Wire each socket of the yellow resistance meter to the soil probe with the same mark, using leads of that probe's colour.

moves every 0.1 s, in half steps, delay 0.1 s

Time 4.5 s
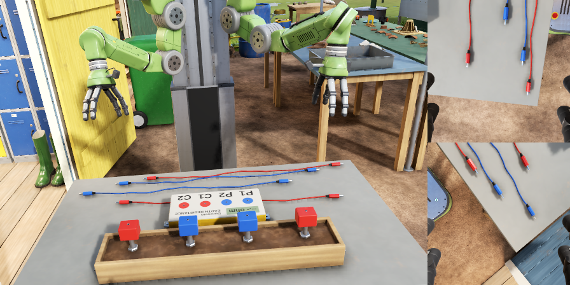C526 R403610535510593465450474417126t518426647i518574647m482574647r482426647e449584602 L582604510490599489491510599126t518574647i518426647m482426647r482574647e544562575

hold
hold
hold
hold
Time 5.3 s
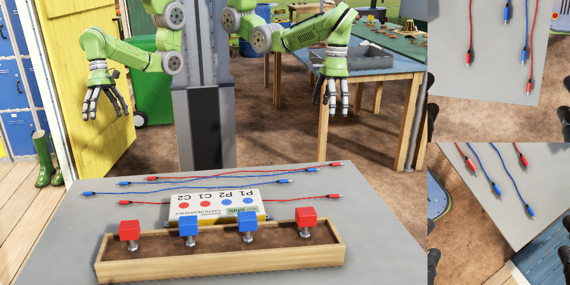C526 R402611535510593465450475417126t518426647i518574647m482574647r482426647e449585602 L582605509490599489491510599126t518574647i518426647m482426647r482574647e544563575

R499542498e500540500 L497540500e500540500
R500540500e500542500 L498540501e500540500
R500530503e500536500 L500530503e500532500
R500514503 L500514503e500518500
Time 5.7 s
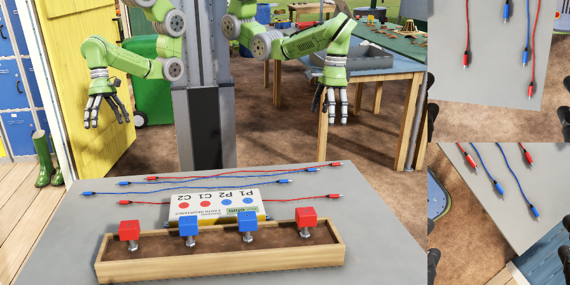C526 R402619534510593466450475417126t518426647i518574647m482574647r482426647e449593602 L582613508490599489491510599126t518574647i518426647m482426647r482574647e544571575

hold
hold
hold
hold
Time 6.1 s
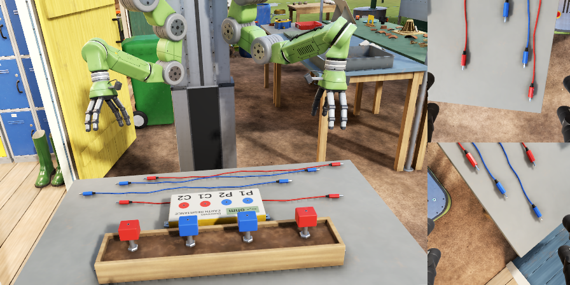C526 R402620534510593465450475417126t518426647i518574647m482574647r482426647e449594602 L582614508490599489491510599126t518574647i518426647m482426647r482574647e544572575

R498496501t500505500i500495500m500495500r500505500 L500504500500506497500t500495500i500505500m500505500r500495500
R498494501t500510500i500490500m500490500r500510500 L499510498502512496500t500489500i500511500m500511500r500489500
R500496503t500512500i500489500m500489500r500511500 L496516495502522493500t500488500i500512500m500512500r500488500
Rt500510500i500489500m500489500r500511500 L494520492506530491500t500490500i500511500m500511500r500489500
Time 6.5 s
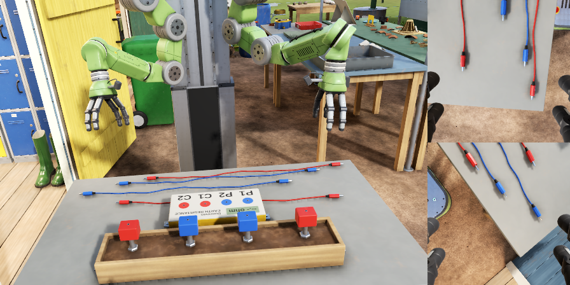C526 R402620534510593466450475417113t518435647i518565647m482565647r482435647e449594601 L582616508492599491500509600113t518564647i518436647m482436647r482564647e544573574

Rt500507500i500489500m500489500r500511500 L494526489506538488500t500493500i500511500m500511500r500489500
Rt500505500i500489500m500489500r500511500 L494530489508544487500t500495500i500511500m500511500r500489500
Rt500505500i500489500m500489500r500511500 L494530489508546487500t500495500i500511500m500511500r500489500
Rt500506500i500489500m500489500r500511500 L493528488509546486500t500494499i500511499m500511499r500489499
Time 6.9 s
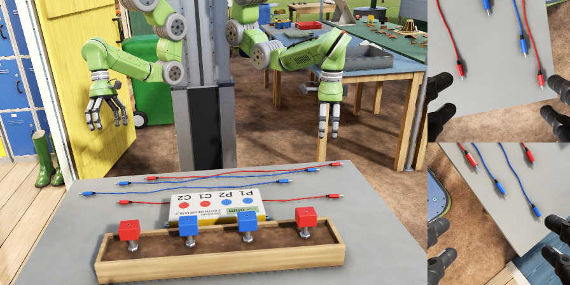C526 R402620534510593466450475417092t518444647i518552647m482552647r482448647e449593601 L581622505500600498531502595092t518556647i518448647m482448647r482552647e543577571

Rt500507500i500489496m500489496r500511496 L493528488509546486500t500493500i500511495m500511495r500489495
Rt500508499i500489491m500489491r500511491 L494526489509546486500t500492500i500512491m500512491r500488491
Rt500508500i500488486m500488486r500512486 L496524488510546487500t500491499i500513485m500513485r500487485
Rt500509496i500489487m500489487r500511487 L496522488510546487500t500491496i500512488m500512488r500488488
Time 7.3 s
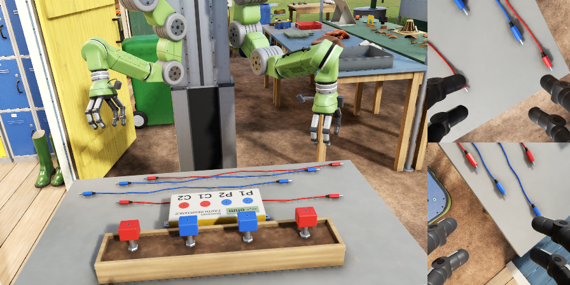C526 R402620534510593465450475417069t518453646i518537639m482537639r482463639e449593601 L580628502510599504561491579067t518547647i518464638m482464638r482536638e542582568

Rt500509493i500489492m500489492r500511492 L494522489512546489500t500491492i500510492m500510492r500490492
Rt500509489i500489496m500489496r500511496 L494520489513546488500t500491489i500510497m500510497r500490497
Rt500512487i500491499m500491499r500509499 L496516488513546488500t500488487i500506499m500506499r500494499
Rt500511490 L496512488513546488500t500490491i500505500m500505500r500495500
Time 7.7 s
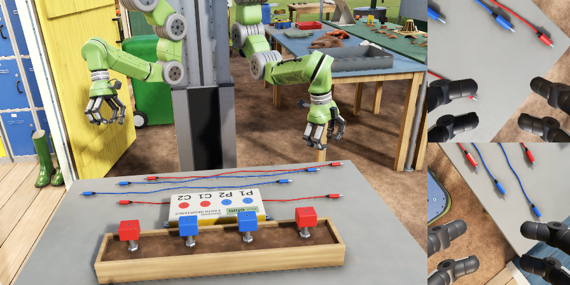C526 R402620534510593466450475417043t518465636i518525631m482525631r482475631e449593601 L580633500521597508582478552043t518534635i518475631m482475631r482525631e541585566

Rt500509495 L496508488514546489500t500492495i500503500m500503500r500497500
Rt500506499 L496502488516544488500t500494499
Rt500505500i500499500m500499500r500501500 L498496487516544488500t500495500
Rt500505500 L499494488516544488500
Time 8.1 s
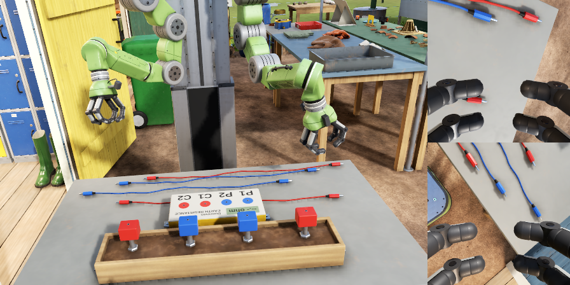C526 R402620534510593466450475417030t518476631i518521631m482521631r482478631e449593601 L579634496534594511592465515030t518524631i518478630m482478630r482522630e539586563

Rt500505498i500496498m500496498r500504498e500498500 L498492487519544488500t500494499i500505498m500505498r500495498e492512489
Rt500502500i500499500m500499500r500501500 L498492487519544488500t500498500i500501500m500501500r500499500
Rt500501500i500501500m500501500r500499500 L498494487520544487500t500497499i500506498m500506498r500494498
Ri500502501m500502501r500498501 L498496487520542487500t500500501i500498501m500498501r500502501
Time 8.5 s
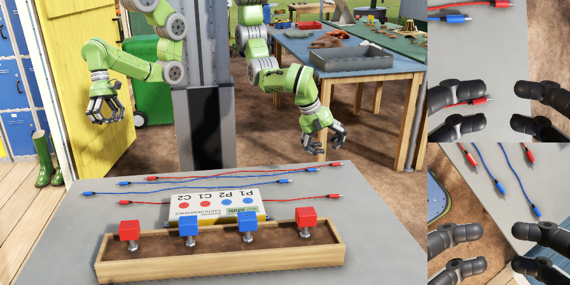C526 R402620534510593466450475417025t518479630i518520630m482520630r482480630e449593601 L580632493544589511589458483024t518521630i518481630m482481630r482519630e537588561

L498498487522542489500
L498498487523542487500
L499498486523542487500
L499500486523540487500
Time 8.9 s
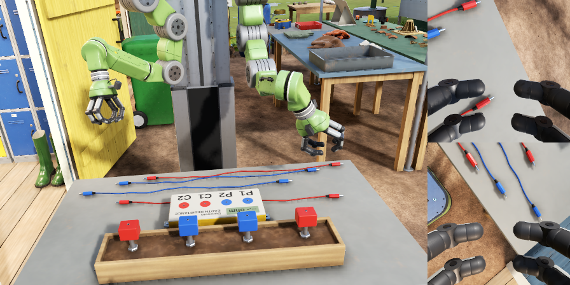C526 R402620534510593465450475417026t518479631i518521631m482521631r482479631e449593601 L580632490555583511575456450026t518521631i518479630m482479630r482521630e535589559

L499500486525540486500
L499500486528540487500
L499500486528538487500
L499498486526538485500
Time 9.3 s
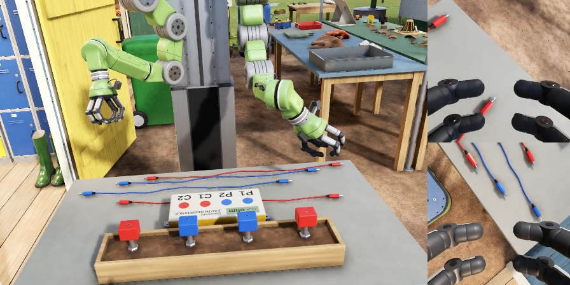C526 R402620534510593465450475417026t518479631i518521631m482521631r482479631e449593601 L580632486566575509552463423026t518521631i518479630m482479630r482521630e533590558

L499502486529538485500
L499502486529536485500
L499506486529536485500
L499508486529534485500
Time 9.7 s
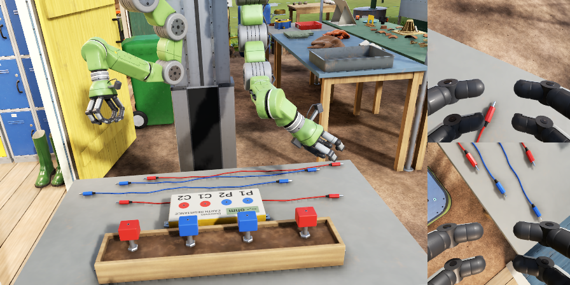C526 R402620534510593465450475417026t518479631i518521631m482521631r482479631e449593601 L580633482576565504522481404026t518521631i518479630m482479630r482521630e532591557

L500514487528530487500
L499514488523524487500
L500514493519520488500
L501508494514516492500
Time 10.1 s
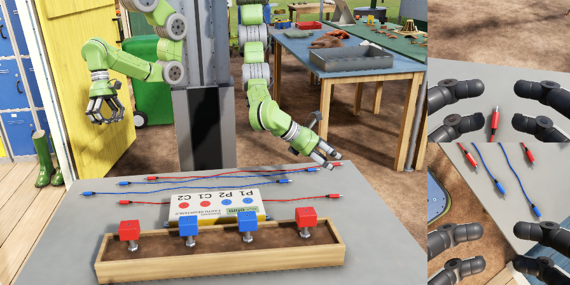C526 R402620534510593466450475417026t518479631i518521631m482521631r482479631e449593601 L580635480582558502506495400026t518521631i518479630m482479630r482521630e530592555

L500502497509510496500
L499498498506506498500
hold
hold
